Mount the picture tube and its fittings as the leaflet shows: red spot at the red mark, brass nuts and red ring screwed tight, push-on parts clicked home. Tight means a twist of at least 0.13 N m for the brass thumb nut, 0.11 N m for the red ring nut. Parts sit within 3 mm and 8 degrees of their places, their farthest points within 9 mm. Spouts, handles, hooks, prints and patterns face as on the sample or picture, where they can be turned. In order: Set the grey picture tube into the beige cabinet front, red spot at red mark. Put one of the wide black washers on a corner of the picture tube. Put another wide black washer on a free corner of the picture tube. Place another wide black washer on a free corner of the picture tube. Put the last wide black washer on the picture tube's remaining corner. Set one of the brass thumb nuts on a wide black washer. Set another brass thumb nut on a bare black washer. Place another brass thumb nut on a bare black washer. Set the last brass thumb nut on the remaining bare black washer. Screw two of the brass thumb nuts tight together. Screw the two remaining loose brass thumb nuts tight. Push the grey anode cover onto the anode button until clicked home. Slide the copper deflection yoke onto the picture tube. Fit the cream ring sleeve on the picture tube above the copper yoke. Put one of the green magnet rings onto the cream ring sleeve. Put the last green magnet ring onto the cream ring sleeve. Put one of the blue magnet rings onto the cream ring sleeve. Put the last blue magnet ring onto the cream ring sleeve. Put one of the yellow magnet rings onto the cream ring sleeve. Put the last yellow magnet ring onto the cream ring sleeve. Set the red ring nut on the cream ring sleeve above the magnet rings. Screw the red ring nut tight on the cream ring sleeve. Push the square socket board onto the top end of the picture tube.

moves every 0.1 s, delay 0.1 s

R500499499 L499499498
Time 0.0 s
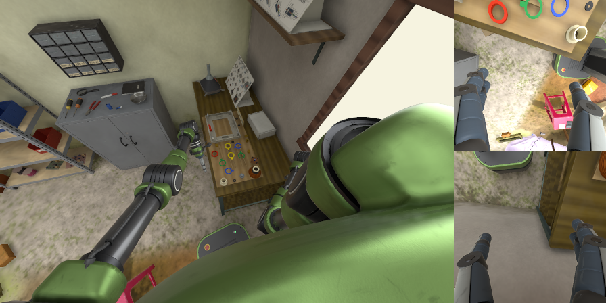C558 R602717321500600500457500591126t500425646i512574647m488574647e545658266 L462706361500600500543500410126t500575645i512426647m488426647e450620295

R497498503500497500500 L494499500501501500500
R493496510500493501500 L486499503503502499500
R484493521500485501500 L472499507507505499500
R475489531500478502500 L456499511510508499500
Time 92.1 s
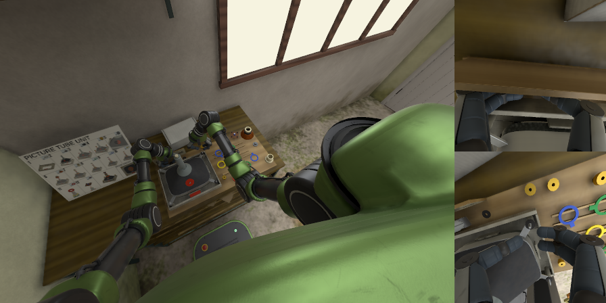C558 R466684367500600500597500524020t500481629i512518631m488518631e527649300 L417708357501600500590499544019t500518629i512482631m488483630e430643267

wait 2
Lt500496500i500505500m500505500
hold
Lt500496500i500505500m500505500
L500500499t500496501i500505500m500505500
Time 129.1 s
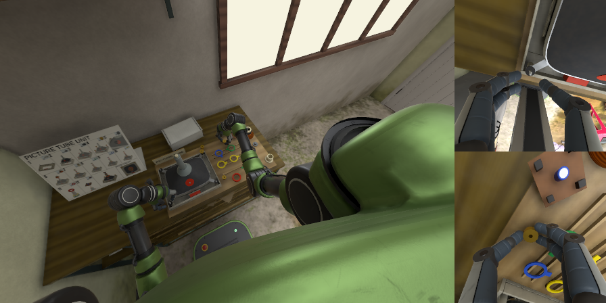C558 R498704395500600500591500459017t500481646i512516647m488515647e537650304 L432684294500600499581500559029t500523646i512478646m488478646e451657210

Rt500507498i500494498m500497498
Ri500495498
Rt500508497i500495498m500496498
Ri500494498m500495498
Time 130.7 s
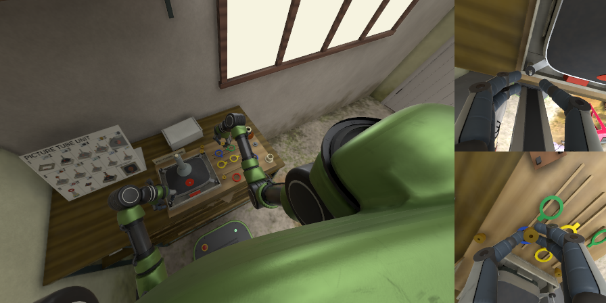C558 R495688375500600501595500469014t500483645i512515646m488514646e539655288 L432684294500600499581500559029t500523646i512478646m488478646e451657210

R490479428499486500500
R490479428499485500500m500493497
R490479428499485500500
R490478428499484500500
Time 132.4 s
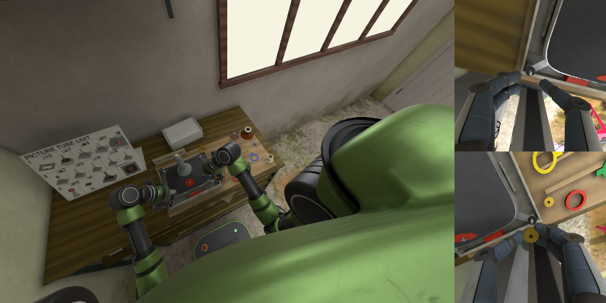C558 R487680322500600500599500510014t500483645i512514646m488514646e552657260 L432684295500600500581500559029t500523646i512478646m488478646e451657211

R502510501
R503515502
R503516502
R502515501
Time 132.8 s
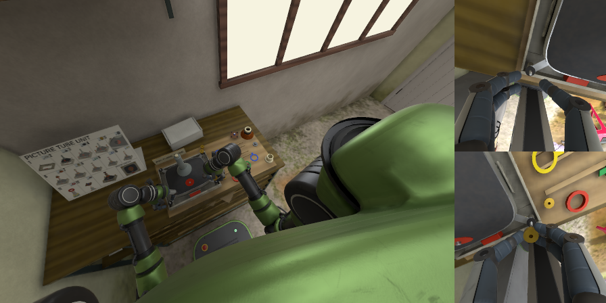C558 R487683323500600500599500510014t500483645i512514646m488514646e553657259 L432684295500600499581500559029t500523646i512478646m488478646e451657210

R501512500
R501507499
R501504499
hold
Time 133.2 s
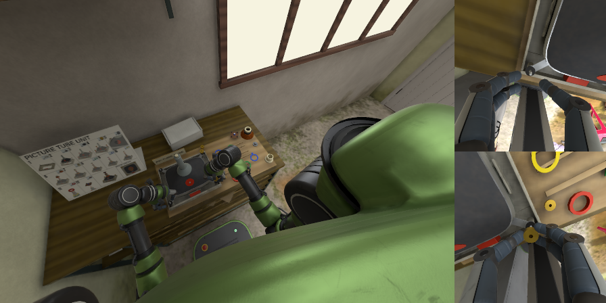C558 R487687323500600500599500510014t500483645i512514646m488514646e553657258 L432684295500600499581500559029t500523646i512478646m488478646e451657210

R501501499
hold
R500500499
R500500499
R499500499
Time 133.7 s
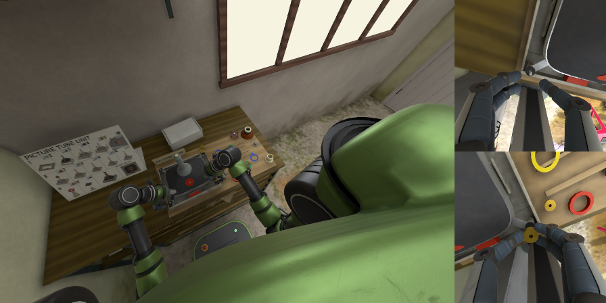C558 R488687323500600500599500510014t500483645i512514646m488514646e554657258 L432684295500600499581500559029t500523646i512478646m488478646e451657210

R500500500
R500500500
R501500500
Rt500508497i500493497m500495498
R501501499t500506498i500494498m500496499
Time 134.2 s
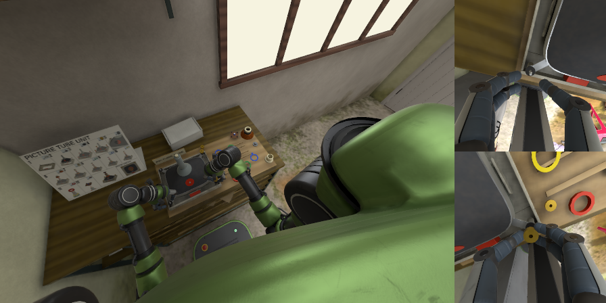C558 R487688323500600500599500510014t500483645i512514646m488514646e553657258 L432684295500600500581500559029t500523646i512478646m488478646e451657211

hold
hold
hold
hold
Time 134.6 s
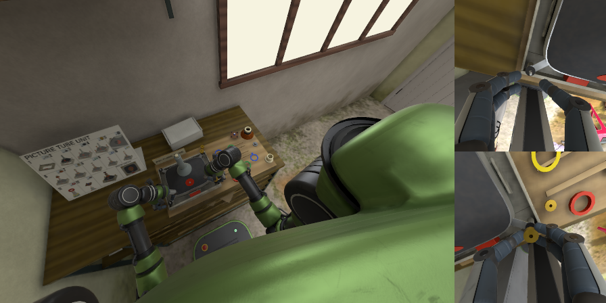C558 R487688323500600500599500510015t500483645i512515647m488514646e554657258 L432684295500600500581500559029t500523646i512478646m488478646e451657211

R500502499
R500504499
R500506499
R501506499
hold
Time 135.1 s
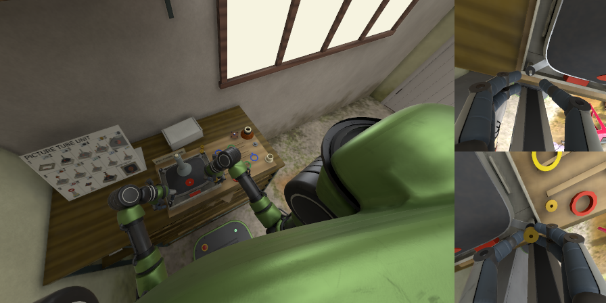C558 R487690323500600500599500510015t500483645i512515647m488514646e554657257 L432684295500600500581500559029t500523646i512478646m488478646e451657211

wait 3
Rt500506498i500495498m500496499
Rt500502499i500498499m500499499
Rt500499500i500501500m500501500
Rt500498500i500502500m500502500
Rt500497500i500504500m500503500
Rt500496500i500505500m500505500
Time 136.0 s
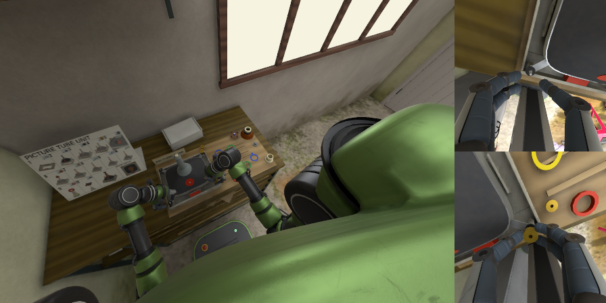C558 R487690323500600500599500510018t500481645i512516647m488515646e554657257 L432684295500600500581500559029t500523646i512478646m488478646e451657211

R500500500t500495500i500506500m500508500
Rt500497500i500505500m500506500
Rm500503500
hold
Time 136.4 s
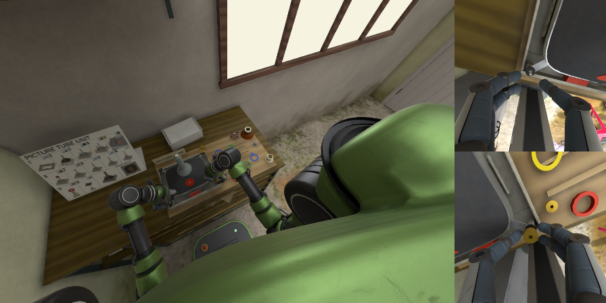C558 R487690323500600500599500510029t500476645i512521647m488522646e554657257 L432684295500600499581500559029t500523646i512478646m488478646e451657210

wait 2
R501493499 L497496505507507502500
R501486499 L493493512514514504500
R502476499 L488489519520521507500
R504469500500501500500 L483486524522525510500
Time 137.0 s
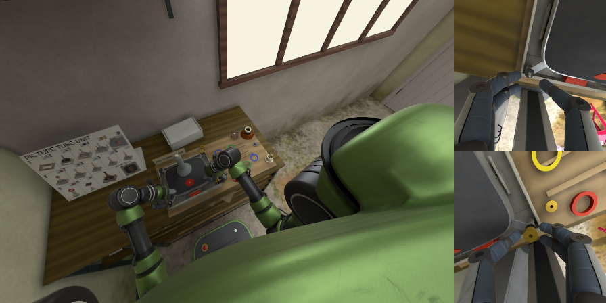C558 R487688323500600500599500510030t500476645i512523647m488523646e553657258 L431682297498600508586497551029t500523646i512478646m488478646e452657210

R513465505500505500500 L479483529522528513500
R524465511500509500500 L477481532521530516500
R531468514500512500500 L477480534520530519500
R532473514500512500500 L478480535519530521500
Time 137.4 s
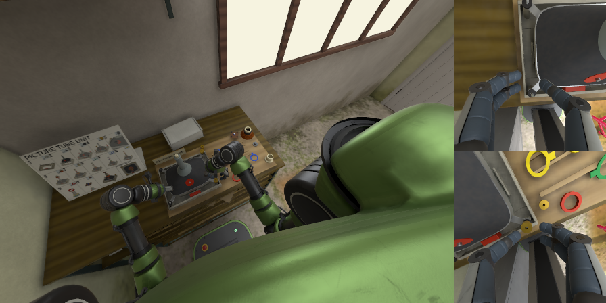C558 R491679324500600500600500506030t500476645i512523647m488523646e552657259 L425678306492595530596500527029t500523646i512478646m488478646e450657214

R527479511500510500500 L479481535517529522500
R520485508500508500500 L480482534515528523500
R512491505 L481483534512527524500
R506496502 L483484534510526525500
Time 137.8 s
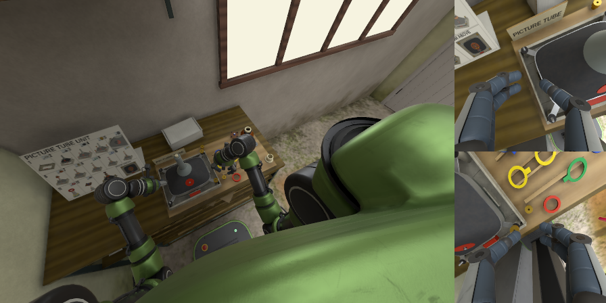C558 R500671328499600500600501494030t500476645i512523647m488523646e550657259 L418672317484584552598520496029t500523646i512478646m488478646e447658220

L484485535508525526500
L486485535507524526500
L488486535505523526500
L490487535503523526500
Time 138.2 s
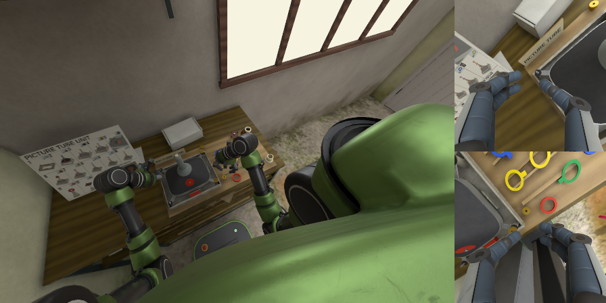C558 R501670329500600500600500492030t500476645i512523647m488523646e550657259 L412666331479571567581551471029t500523646i512478646m488478646e442657230

L493488535501522525500
L495489535500522525500
L498491536498522525500
L501493536496523524500
